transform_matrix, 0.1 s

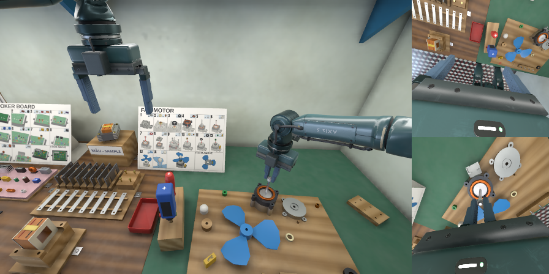R 554 -195 153, 0 -1 -100, -64 -77 0, 14. L 459 205 440, 0 0 -100, 0 -100 0, 110. Base. Camera 119 5 588, 84 4 -54, 5 -100 0
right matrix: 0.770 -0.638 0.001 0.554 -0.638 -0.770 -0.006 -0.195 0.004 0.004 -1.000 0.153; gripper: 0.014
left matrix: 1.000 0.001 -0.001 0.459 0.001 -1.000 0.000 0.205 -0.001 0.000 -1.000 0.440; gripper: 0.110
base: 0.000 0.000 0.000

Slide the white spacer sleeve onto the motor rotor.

right matrix: 0.770 -0.638 0.000 0.554 -0.638 -0.770 -0.006 -0.195 0.004 0.004 -1.000 0.147; gripper: 0.008
